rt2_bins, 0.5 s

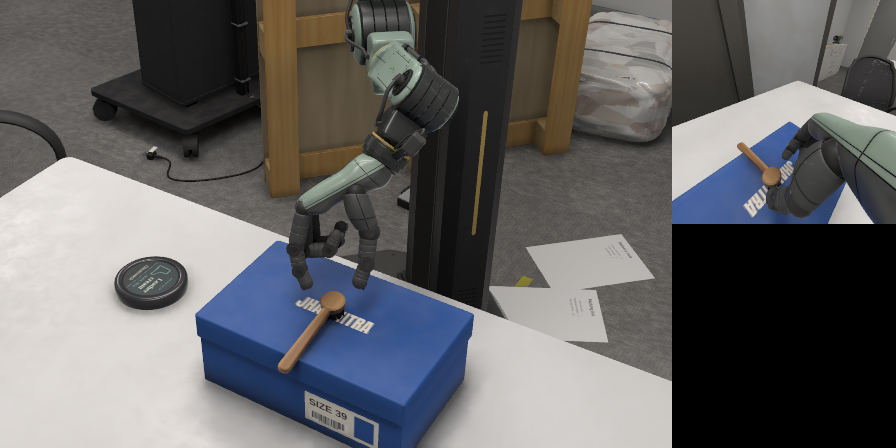R 285 623 172, 10 49 -86, 95 -32 -7, 32, tips 19 21 148, 20 91 150, 8 53 90, -13 48 80. Camera 523 1630 1000, -19 -79 -58, -97 23 0

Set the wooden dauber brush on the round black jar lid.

0 130 138 111 127 128 128 212 128 134 128 128 121 128 128 128 128 128 128 128
